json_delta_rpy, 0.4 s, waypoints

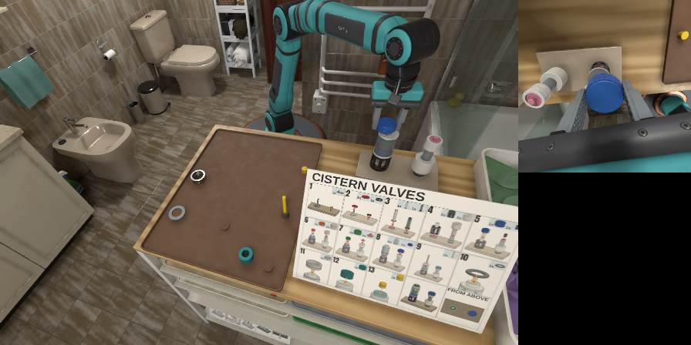R 746 190 214, 0 -1 -100, -36 -93 1, 48. Base. Camera 1304 -191 737, -67 2 -74, 15 98 -11

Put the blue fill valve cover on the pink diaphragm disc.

{"arm": {"position": {"x": 32.5, "y": 105.7, "z": 2.8}, "rotation": {"roll": 0.2, "pitch": 0.1, "yaw": 16.5}, "grip": 0.34}, "base": {"forward": 0.1, "left": 0.1, "turn_left": 0.0}}
